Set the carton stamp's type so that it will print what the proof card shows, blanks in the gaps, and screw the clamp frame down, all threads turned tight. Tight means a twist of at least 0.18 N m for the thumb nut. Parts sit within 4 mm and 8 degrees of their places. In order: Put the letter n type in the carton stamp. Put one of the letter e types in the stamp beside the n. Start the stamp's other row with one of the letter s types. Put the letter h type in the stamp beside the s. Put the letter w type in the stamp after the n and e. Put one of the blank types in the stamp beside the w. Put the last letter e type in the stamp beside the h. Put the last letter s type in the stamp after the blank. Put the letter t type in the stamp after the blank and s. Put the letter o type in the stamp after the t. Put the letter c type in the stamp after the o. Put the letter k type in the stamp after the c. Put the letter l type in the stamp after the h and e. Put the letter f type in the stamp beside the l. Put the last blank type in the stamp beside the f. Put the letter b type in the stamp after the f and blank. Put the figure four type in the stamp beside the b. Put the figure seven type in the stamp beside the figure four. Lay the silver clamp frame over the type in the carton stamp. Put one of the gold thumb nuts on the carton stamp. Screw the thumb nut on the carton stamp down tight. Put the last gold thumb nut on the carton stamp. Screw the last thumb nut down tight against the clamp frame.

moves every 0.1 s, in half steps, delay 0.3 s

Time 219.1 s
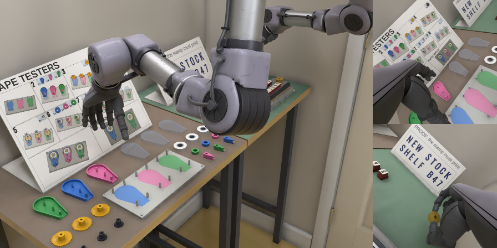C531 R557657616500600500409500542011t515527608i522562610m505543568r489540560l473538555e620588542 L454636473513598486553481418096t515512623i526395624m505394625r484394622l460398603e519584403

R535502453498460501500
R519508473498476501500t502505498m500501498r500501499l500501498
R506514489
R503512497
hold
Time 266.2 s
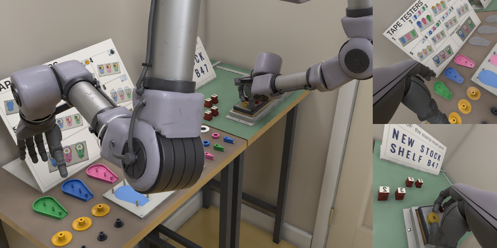C531 R546666558497599511489489599011t512528609i522561610m505545563r488543556l472540551e597589469 L427636438513598486553481417096t515512623i526395624m505394625r484394622l460398603e491584369

hold
hold
R501502497t509520491i498482489
Rt504509497i499492496
Rt500499500i500499500
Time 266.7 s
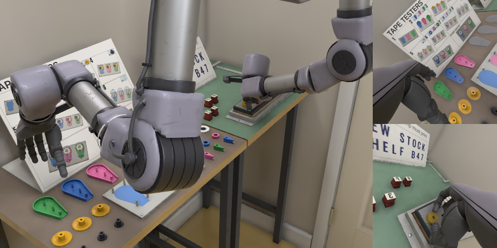C531 R547666558499599511515489598010t511528609i522561610m505545563r488543556l472540551e590590469 L427636439513598486553481417096t515512623i526395624m505394625r484394622l460398603e491584369

Ri500501500
Rt500498500
R502500499i500502500
Rt500497500i500503500
R500496500t501495500i501508500m500499503r500499502l500499502
R500484500t503493500i501509500m500499507r500498505l500499504
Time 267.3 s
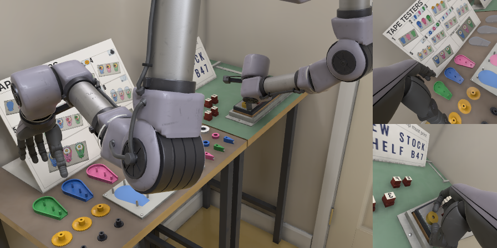C531 R547666557500599511516489598012t511526609i522562610m505545562r488543556l472540551e590590469 L427636439513598486553481417096t515512623i526395624m505394625r484394622l460398603e491584369

R500470500t504492500i501510500m500498507r500497507l500499504
R501446502500498500500t503494500i501507500m500500506r500498506l500499505
R502422506497488499500t502497500m500500505r500499504l500499504
R508412514493462499500r500500503l500499503
R514412524490434498500m500500502l500499502
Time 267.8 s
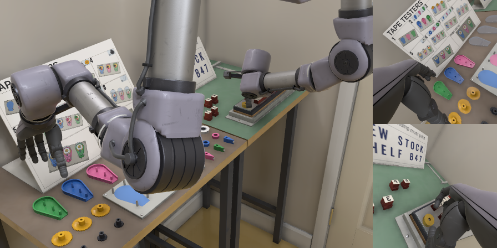C531 R547661557499599511516489598026t514517609i523574610m505543569r489540562l473539555e591590467 L427636438513598486553481417096t515512623i526395624m505394625r484394622l460398603e491584369

R517442525490424496500
R512470523490426496500
R509494516492450497500
R506506510495472498500
R502508506497486499500
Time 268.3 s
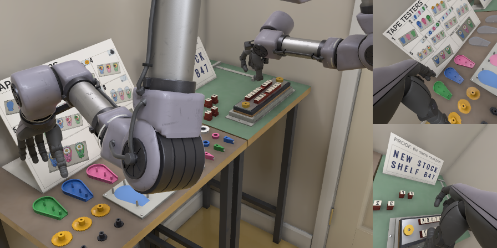C531 R550642562499600503467497594030t515515609i524577610m505543574r489540566l473537559e608586472 L427636439513598486553481417096t515512623i526395624m505394625r484394622l460398603e491584369

hold
hold
hold
hold
hold
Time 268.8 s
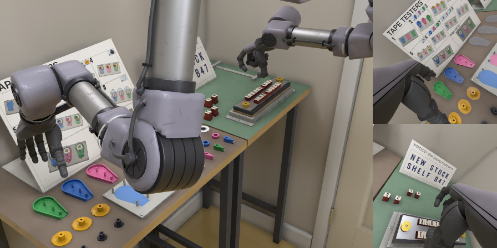C531 R551642564500600500449500586030t515515609i524577610m505543574r489540566l473537559e617583482 L427636438513598486553481417096t515512623i526395624m505394625r484394622l460398603e491584369

hold
hold
hold
hold
hold
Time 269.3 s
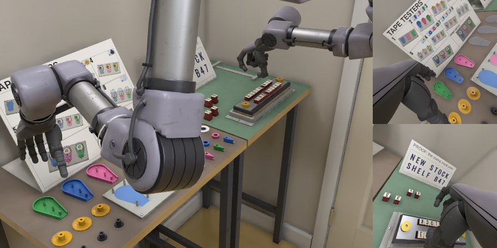C531 R551642564500600500449500586030t515515609i524577610m505543574r489540566l473537559e617583482 L427636438513598486553481417096t515512623i526395624m505394625r484394622l460398603e491584369

hold
hold
hold
hold
hold
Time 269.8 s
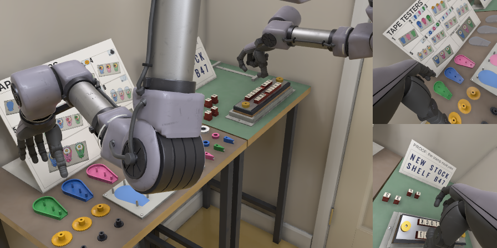C531 R551642564500600500449500586030t515515609i524577610m505543574r489540566l473537559e617583482 L427636438513598486553481417096t515512623i526395624m505394625r484394622l460398603e491584369

done
